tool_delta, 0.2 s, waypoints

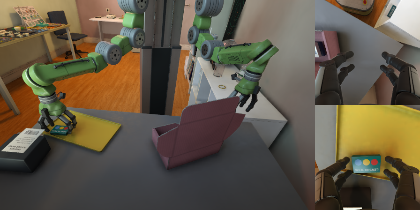R -406 513 522, 0 100 1, 100 0 -5, 83, tips 19 -50 146, 18 50 146, -18 50 146, -18 -50 146. L 392 399 578, 0 100 0, 93 0 38, 66, tips 19 41 147, 18 -41 147, -18 -41 147, -18 41 147. Base. Camera 541, 3 57 82, 100 -6 0

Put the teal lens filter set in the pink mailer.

R500500509500499500501t500500500i500500500m500500500r500500500 L500500500500500500501t500500500i500500500m500500500r500500500 B500500500
